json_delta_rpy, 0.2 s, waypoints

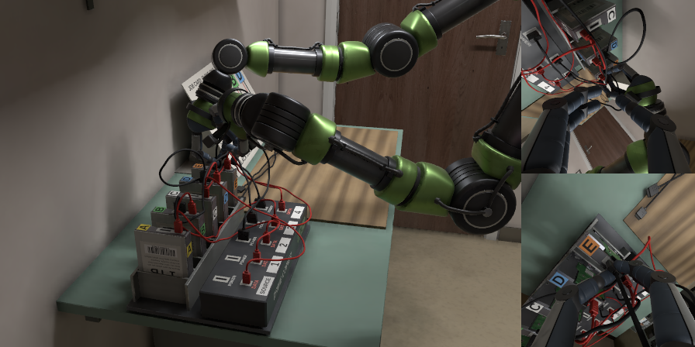R 728 62 175, -7 -7 -100, -65 -76 9, 10, tips 0 2 141, 12 15 143, -12 42 147. L 654 170 287, 41 -65 -64, 72 -21 66, 19, tips 0 19 145, 12 -17 147, -12 -17 147. Base. Camera 318 1142 690, 24 -87 -43, -96 -26 -2

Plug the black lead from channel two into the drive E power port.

{"right": {"position": {"x": -3.9, "y": -1.1, "z": 4.0}, "rotation": {"roll": 0.0, "pitch": 0.1, "yaw": -0.1}, "grip": 0.00, "thumb": {"thumb_x": 0.0, "thumb_y": 19.1, "thumb_z": -12.8}, "index": {"index_x": 0.0, "index_y": -31.4, "index_z": -16.3}, "middle": {"middle_x": 0.0, "middle_y": 0.4, "middle_z": -0.3}}, "left": {"position": {"x": 0.4, "y": 0.4, "z": -0.8}, "rotation": {"roll": -0.1, "pitch": 0.6, "yaw": -0.5}, "thumb": {"thumb_x": 0.0, "thumb_y": 0.3, "thumb_z": 0.1}, "index": {"index_x": 0.0, "index_y": -0.3, "index_z": 0.1}, "middle": {"middle_x": 0.0, "middle_y": -0.4, "middle_z": 0.1}}, "base": {"forward": 0.0, "left": -0.2, "turn_left": 0.0}}
